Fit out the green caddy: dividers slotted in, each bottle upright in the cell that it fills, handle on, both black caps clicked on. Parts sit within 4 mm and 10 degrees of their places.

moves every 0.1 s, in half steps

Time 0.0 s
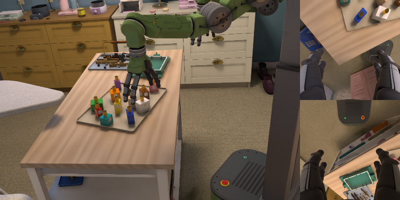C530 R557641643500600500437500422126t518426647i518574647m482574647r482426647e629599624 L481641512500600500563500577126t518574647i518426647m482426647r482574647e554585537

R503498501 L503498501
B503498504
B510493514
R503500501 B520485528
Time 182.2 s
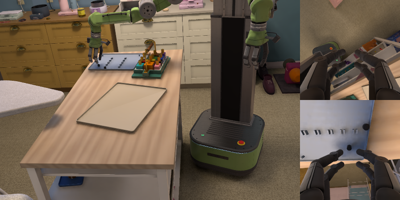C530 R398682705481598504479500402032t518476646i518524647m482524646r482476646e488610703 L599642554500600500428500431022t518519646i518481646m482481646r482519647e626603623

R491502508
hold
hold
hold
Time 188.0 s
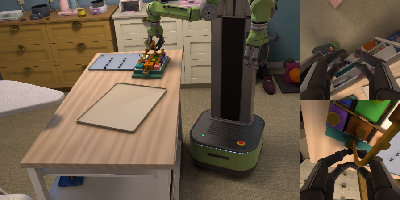C530 R493673716496598521402500479009t518488647i518513647m482506644r482494644e573622703 L599642554500600500428500431022t518519646i518481646m482481646r482519647e626603623

hold
hold
R500506500
R499510498
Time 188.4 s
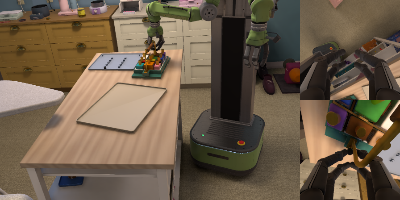C530 R493674716496598521402500479009t518488647i518513647m482506644r482494644e572622703 L599642554500600500428500431022t518519646i518481646m482481646r482519647e626603623

R500514500498500501500
R501514502
R501514502
R501512502
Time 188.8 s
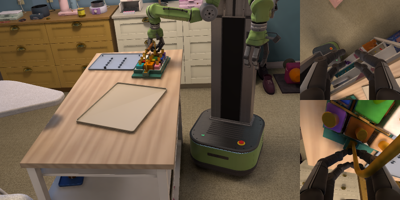C530 R493677715495598520402500479009t518488647i518513647m482506644r482494644e573623703 L599642554500600500428500431022t518519646i518481646m482481646r482519647e626603623

R501508502
Re496514500
hold
Re496510500
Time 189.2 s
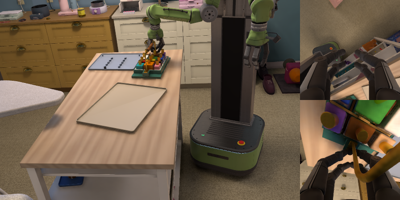C530 R493678715495598520402499479009t518488647i518513647m482506644r482494644e573624703 L599642554500600500428500431022t518519646i518481646m482481646r482519647e626603623

hold
hold
R501500502t500507497i500489496m500495498r500505498
R501498502t500503499i500496499m500498499r500502499
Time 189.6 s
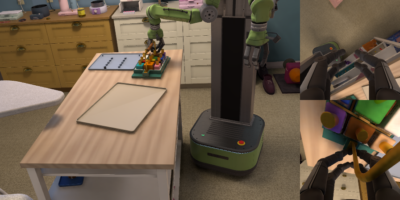C530 R493678715495598520402499479009t518488647i518513647m482506644r482494644e573624703 L599642554500600500428500431022t518519646i518481646m482481646r482519647e626603623

Rt500499500i500501500m500501500r500499500
Rt500499500i500501500m500501500r500499500
R501498502t500498500i500501500m500502500r500498500
R501496502t500498500i500502500m500502500r500498500
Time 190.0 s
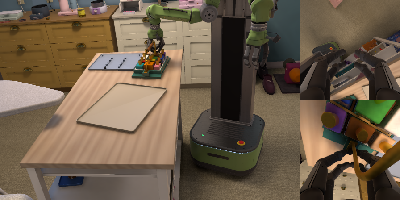C530 R493677715495598520402500479013t518486647i518515647m482508645r482492645e573624703 L599642554500600500428500431022t518519646i518481646m482481646r482519647e626603623

R499486503t500496499i500504499m500506500r500494500
R499476505t500497500m500508501r500493501
R500480504i500502500m500507502r500493502
R501492502m500505501r500495501
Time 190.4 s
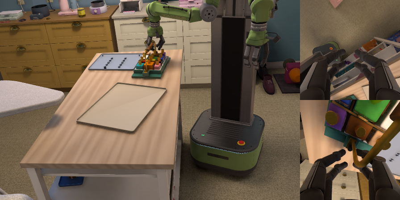C530 R493674716495598520402499479020t518482647i518519647m482515646r482485646e572623703 L599642554500600500428500431022t518519646i518481646m482481646r482519647e626603623

Rm500503501r500497501
Ri500499500r500498501
Rt500503500i500497500m500498501r500502501
Rt500506500i500494500m500496501r500504501
Rm500495500r500505500
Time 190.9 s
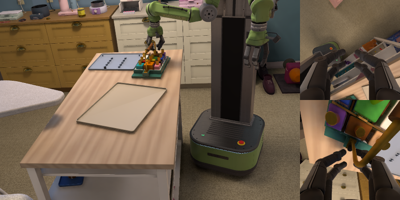C530 R493674716495598520402499479015t518485647i518516647m482516647r482484647e572623703 L599642554500600500428500431022t518519646i518481646m482481646r482519647e626603623

Rt500506500i500494500m500494500r500506500
Rt500506500i500494500m500494500r500506500
Rt500506500i500494500m500494500r500506500
Rt500505500i500494500m500494500r500506500
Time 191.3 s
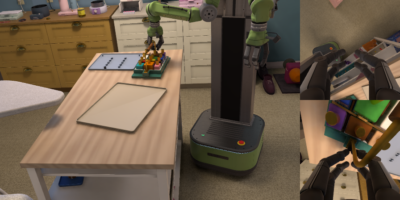C530 R493674716495598520402500479001t518492647i518509647m482509647r482491647e572623703 L599642554500600500428500431022t518519646i518481646m482481646r482519647e626603623

Rt500503499i500495498m500495498r500505498
R501500502t500511495i500483492m500484492r500517492
R501506502t500515493i500479489m500480489r500521489
R501512502t500507497i500490496m500491496r500510496
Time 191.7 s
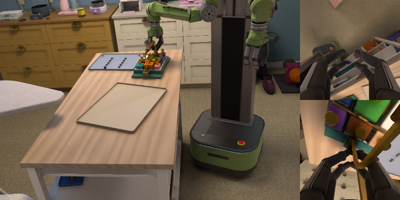C530 R493675716495598520402499479000t518496646i518506646m482506646r482495646e572623703 L599642554500600500428500431022t518519646i518481646m482481646r482519647e626603623

R499518503t500503498i500495498m500495498r500504498
R500524504i500495498m500496498
R501534506t500506497i500491496m500492496r500508496
R502540508
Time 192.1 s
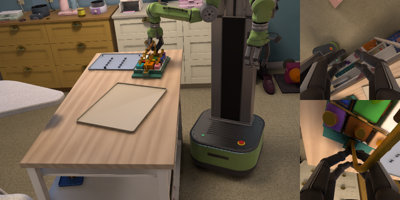C530 R493676716494598519402498479000t518494645i518507646m482506646r482494646e572624702 L600643554499600500428499431022t518519646i518481646m482481646r482519647e626603623

R502540508r500509496
Rm500491497
hold
hold
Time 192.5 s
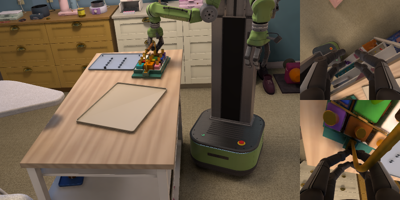C530 R493676716494598518402498478000t518495645i518507645m482506647r482494646e572624702 L600643554499600500428499431022t518519646i518481646m482481646r482519647e626603623

R502516503505502497500t500506499
R504496502t500502500i500495499m500496498r500504498
R502494503t500493501i500504500m500506499r500495499
Rt500487501i500510501m500512500r500488500
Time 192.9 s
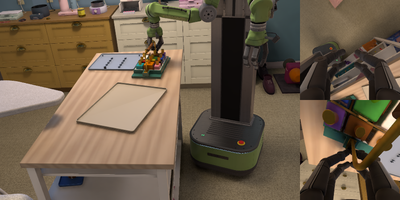C530 R493675716496598519402500479001t518492646i518508646m482508646r482492646e572624702 L598642554500600500428500431022t518519646i518481646m482481646r482519647e625603623

R503500501t500488501i500511501
R504506500r500491501
R503514501m500504500
R500520500
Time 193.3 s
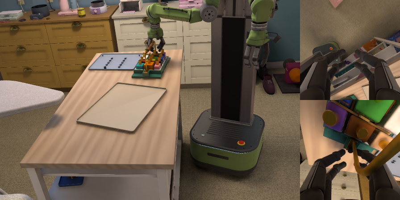C530 R493677716496598520402500479021t518482647i518518647m482518646r482482647e572624703 L599642554499600500428500431022t518519646i518481646m482481646r482519647e626603623

R498516501
hold
hold
hold
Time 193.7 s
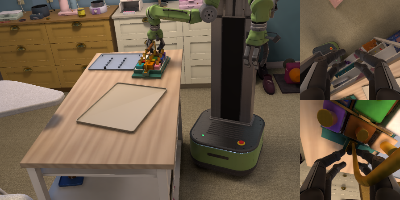C530 R493679716496598520402500479021t518482647i518518647m482518646r482482647e573624703 L599642554500600500428500431022t518519646i518481646m482481646r482519647e626603623

Rt500504500i500497500m500498500r500503500
Rt500506500i500494500m500496500r500505500
Rt500506500m500496500r500505500
Rt500505500i500494500m500496500r500505500
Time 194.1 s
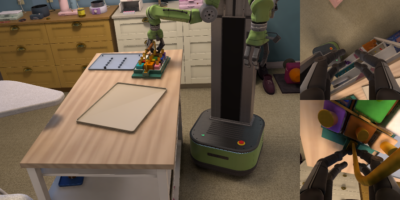C530 R493678716495598520402500479012t518486647i518515647m482515646r482486647e573624703 L599642554500600500428500431022t518519646i518481646m482481646r482519647e626603623

Rt500501499i500499499m500495500r500505500
hold
Rt500507497i500491496m500495498r500506497
Rt500514494i500480492m500486493r500515492
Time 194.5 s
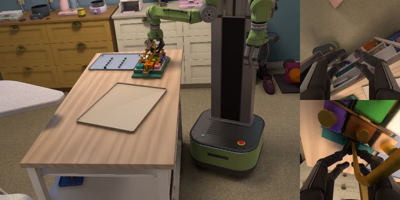C530 R493679716496598520402500479011t518487647i518514647m482510645r482492645e573624703 L599642554500600500428500431022t518519646i518481646m482481646r482519647e626603623

R501498502t500520491i500472486m500478488r500522487
R501496502i500473487m500482490r500517490
R501494502t500517492i500474487m500485492r500515492
Rt500515494i500477490m500488495r500512495
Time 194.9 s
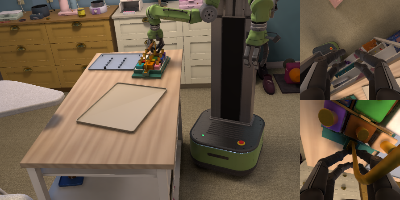C530 R493678716496598520402500479009t518489646i518513647m482506643r482496643e573624703 L599642554500600500428500431022t518519646i518481646m482481646r482519647e626603623

Rt500515493i500476489m500487494r500513494
Ri500477489m500488494r500512494
Rt500514494i500479491m500489495r500511495
Rt500512495i500481492m500491496r500509496
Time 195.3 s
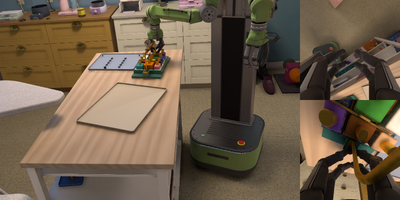C530 R493678716496598520402500479009t518488647i518513647m482507644r482495644e573624703 L599642554500600500428500431022t518519646i518481646m482481646r482519647e626603623

Rt500506498i500491497m500496498r500504498
R500502500t500500499i500499500m500499500r500501500
Rt500499500i500501500m500501500r500499500
Rt500499500i500502500m500501500r500499500
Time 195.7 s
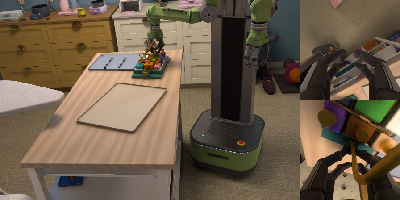C530 R493678716495598520402500479012t518486647i518514647m482508645r482494644e572624703 L599642554500600500428500431022t518519646i518481646m482481646r482519647e626603623

R501498502t500499499i500502499m500502499r500498499
R501496502t500498499i500503499m500503499r500497499
R501482502t500491499i500508499m500511501r500488501
R501460502i500507500m500512502r500486503
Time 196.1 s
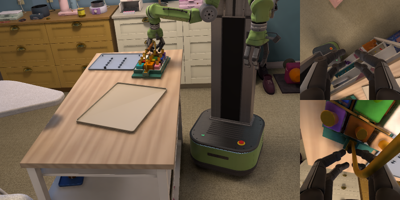C530 R493676716495598520402500479023t518481646i518520646m482514644r482488644e572624703 L599642554500600500428500431022t518519646i518481646m482481646r482519647e626603623

R501434502500498500500t500494500m500510502r500488503e491490501
R498414501e482492501
R487418498500488500500m500503501r500496501e470494501
R470438492497474499500
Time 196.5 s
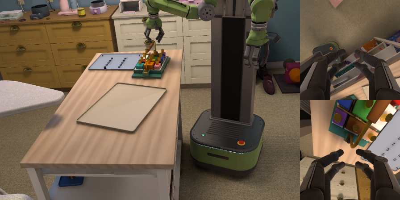C530 R492662715494598520403499476030t518477646i518523647m482521646r482479646e570622703 L599642554500600500428500431022t518519646i518481646m482481646r482519647e626603623

R460470486496464498500
R455494487496460498500
R455508487499460498500
R455512487497460499500
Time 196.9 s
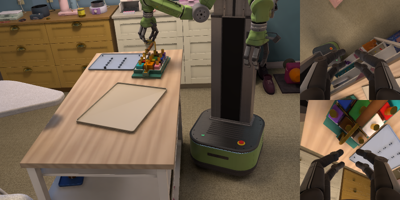C530 R483659712491598516413500451030t518477646i518523647m482522646r482477647e561623703 L599642554500600500428500431022t518519646i518481646m482481646r482519647e626603623

R455512487497460499500
R455512487497460499500
R455512487497458499500
R455512487497458499500
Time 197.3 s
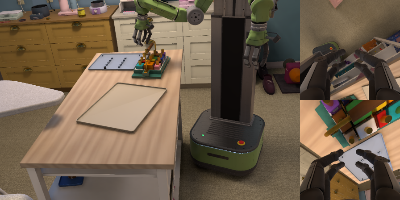C530 R472662708488599511434500425030t518477646i518523647m482522646r482477647e553626703 L599642554500600500428500431022t518519646i518481646m482481646r482519647e626603623

R455512487497460499500
R457510486499460498500
R457510486499460498500
R457512486498460497500
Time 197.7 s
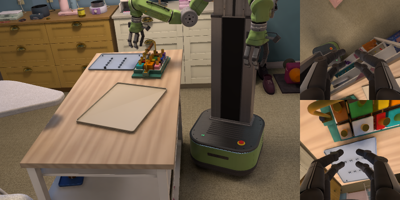C530 R463664705487599506457500410030t518477646i518523647m482522646r482477647e545628703 L599642554500600500428500431022t518519646i518481646m482481646r482519647e626603623

R455512487496460498500
R457512486499460498500
R458510487499460498500
R458510487499460498500
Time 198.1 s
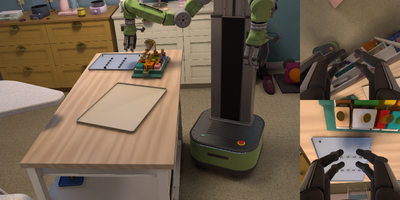C530 R455667702488599503481500402030t518477646i518523647m482522646r482477647e536628703 L599642554500600500428500431022t518519646i518481646m482481646r482519647e626603623

R458510487499460498500
R459510485499460498500
R460510486499460498500
R460510486500458500500
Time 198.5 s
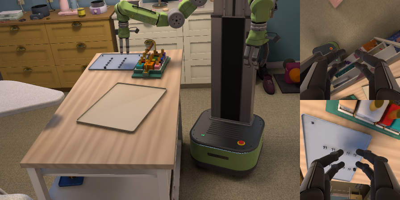C530 R446669699490600499510500401030t518477646i518523647m482522646r482477647e526628702 L599642554500600500428500431022t518519646i518481646m482481646r482519647e626603623

R460510486500458500500
R460510486501460497500
R460510486501460497500
R461510485502460499500
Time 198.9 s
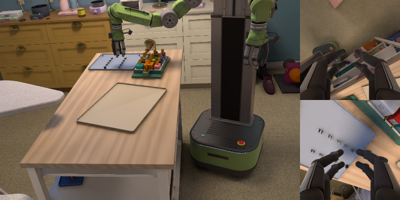C530 R437672696494600497542500409030t518477646i518523647m482522646r482477647e517627701 L599642554500600500428500431022t518519646i518481646m482481646r482519647e626603623

R462510487502460499500
R462510487500460500500
R465510488500460500500
R467510487502460499500
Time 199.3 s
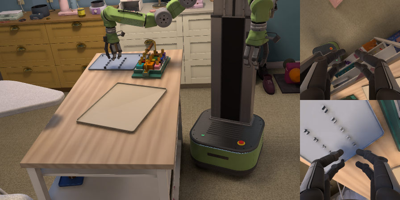C530 R429675693496600496566499425030t518477646i518523647m482522646r482477647e509624700 L599642554500600500428500431022t518519646i518481646m482481646r482519647e626603623

R467510487502460499500
R467510487502460499500
R467510487503460501500
R467508487503460501500
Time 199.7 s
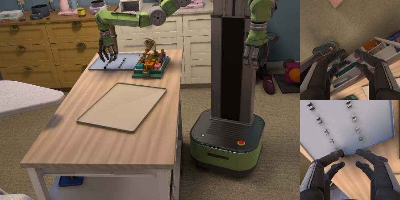C530 R421678690498600497585500447030t518477646i518523647m482522646r482477647e500621699 L599642554500600500428500431022t518519646i518481646m482481646r482519647e626603623

R468510489503460501500
R468510489502460499500
R471514489502462499500
R475518489503466501500
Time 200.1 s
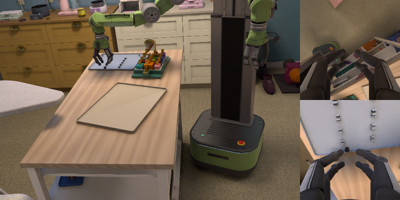C530 R415681687501600498596499472030t518477646i518523647m482522646r482477647e492616697 L599642554500600500428500431022t518519646i518481646m482481646r482519647e626603623

R484516493501478502500
R495506499501490502500
R501498502
hold
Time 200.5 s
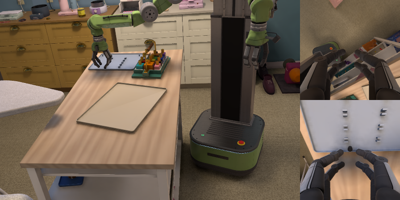C530 R413683687500600499598499479030t518477646i518523647m482522646r482477647e489614696 L599642554500600500428500431022t518519646i518481646m482481646r482519647e626603623

hold
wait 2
R504498500
hold
hold
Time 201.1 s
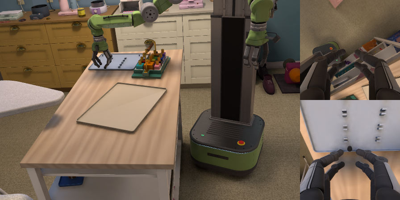C530 R413683686500600499598500479030t518477646i518523647m482522646r482477647e490614696 L599642554500600500428500431022t518519646i518481646m482481646r482519647e626603623

hold
R503510501498500501500t500503500i500497500m500497500r500504500
R502522499t500504500i500495500m500496500r500505500
R503528501t500504500i500495500m500496500r500505500
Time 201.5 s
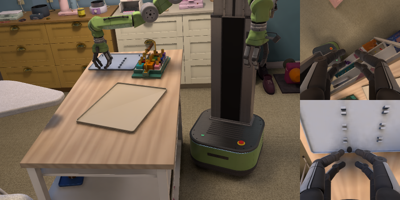C530 R413686686500600498598500479024t518480646i518520647m482520646r482481647e490614696 L599642554500600500428500431022t518519646i518481646m482481646r482519647e626603623

R501522502t500504500i500495500m500496500r500505500
R503512501t500504500i500495500m500496500r500505500
R503502501t500504500i500495500m500496500r500505500
Rt500504500i500495500m500496500r500505500
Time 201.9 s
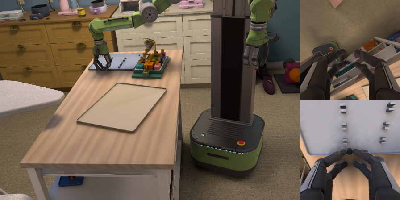C530 R413688686500600498598500479014t518485646i518514647m482515646r482486647e489614696 L599642554500600500428500431022t518519646i518481646m482481646r482519647e626603623

R503498501t500504500i500495500m500496500r500505500
R506494499t500499500i500499500m500496500r500503500
R521476488500506500500t500502499i500496498m500498499r500503498
R543456475500512500500t500506497i500491496m500494497r500507496
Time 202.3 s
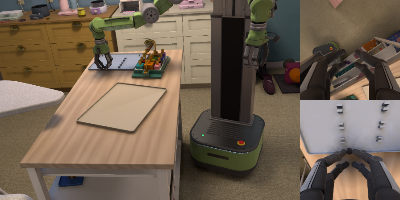C530 R414687685500600498597500477013t518485647i518513647m482512646r482490646e491616696 L599642554500600500428500431022t518519646i518481646m482481646r482519647e626603623

R565450460500518500500t500510496i500486494m500490495r500511494
R581458448500522500500t500510496m500490496r500510496
R588468444500524500500e569540483
R591476442499526498500m500494498r500506498
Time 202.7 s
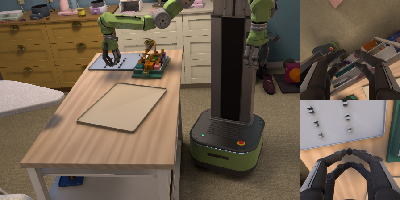C530 R431678675498600499592501462010t518486646i518512646m482507644r482495644e505624693 L599642554500600500428500431022t518519646i518481646m482481646r482519647e626603623

R591480442499526498500
R590480443499526498500m500494497
R591482442499526498500
R591482442499526498500
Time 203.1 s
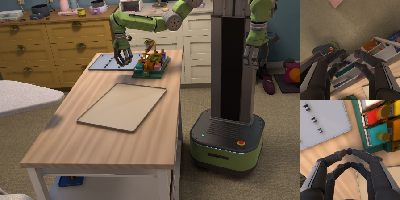C530 R449674663498600498584501445010t518486646i518512646m482507644r482495644e520628691 L599642554500600500428500431022t518519646i518481646m482481646r482519647e626603623

R590484443499526498500
R586486445499524498500
R583490447498524497500
R576494451499522498500
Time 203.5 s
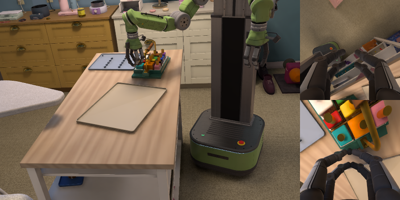C530 R466672652498600498573501432010t518486646i518512646m482507644r482495644e531628691 L599642554500600500428500431022t518519646i518481646m482481646r482519647e626603623

R564508458501518497500
R549518469499514498500
R528514484
hold
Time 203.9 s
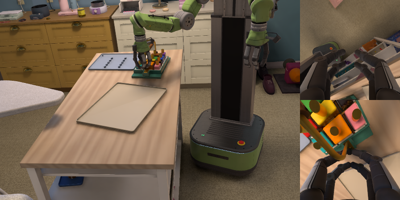C530 R475674647498600499567500426010t518486646i518512646m482507644r482495644e537629692 L599642554500600500428500431022t518519646i518481646m482481646r482519647e626603623

hold
hold
hold
R502502499
R502508499500502500500
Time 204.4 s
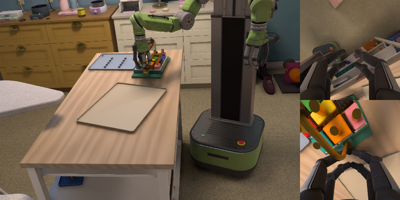C530 R475675647498600498568500426010t518486646i518512646m482507644r482495644e537629692 L599642554500600500428500431022t518519646i518481646m482481646r482519647e626603623

R502512499
R501512502
R501512502
R501512502
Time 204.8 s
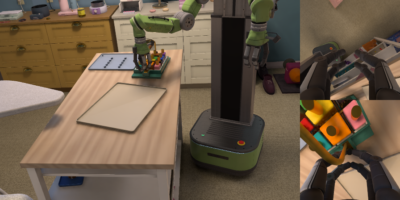C530 R475677646499600499567500426010t518486646i518512646m482507644r482495644e537630692 L599642554500600500428500431022t518519646i518481646m482481646r482519647e626603623

R501508502
hold
hold
Rt500507498i500490496m500495498r500505498
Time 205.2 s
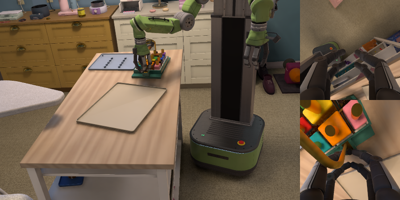C530 R475678647498600499567500426010t518486646i518512646m482507644r482495644e537630692 L599642554500600500428500431022t518519646i518481646m482481646r482519647e626603623

R501498502t500502499i500497499m500498499r500502499
Rt500499500i500501500m500501500r500499500
R503498501t500499500i500501500m500501500
R503496501t500498500i500502500m500502500r500498500
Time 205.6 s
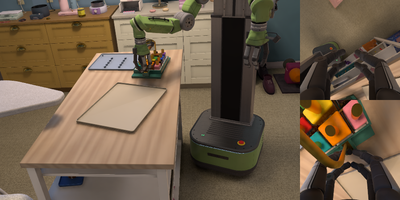C530 R475678647498600499567500426013t518485646i518514647m482509644r482494644e537630692 L599642554500600500428500431022t518519646i518481646m482481646r482519647e626603623

R501494502t500498500i500502500m500502500r500497500
R499484503t500497500i500502500m500502500
R499476503t500499500i500503500m500504501r500493501
R501480502m500506502r500492502
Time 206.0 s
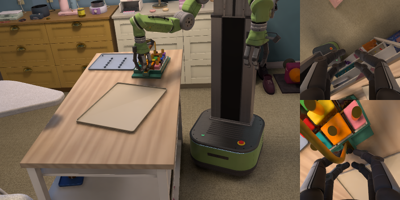C530 R475676647498600499567500426018t518482646i518516647m482511645r482491644e537629692 L599642554500600500428500431022t518519646i518481646m482481646r482519647e626603623

Ri500502500r500492502
Rm500504501
R500498500m500503501r500497501
hold
hold
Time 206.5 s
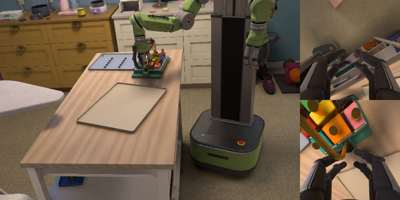C530 R475675647498600499567500426020t518482646i518518647m482517647r482483646e536629692 L599642554500600500428500431022t518519646i518481646m482481646r482519647e626603623

R501498502t500505500i500495500m500495500r500504500
Rr500505500
Ri500495500m500494500
Rt500505500i500495500m500495500r500505500
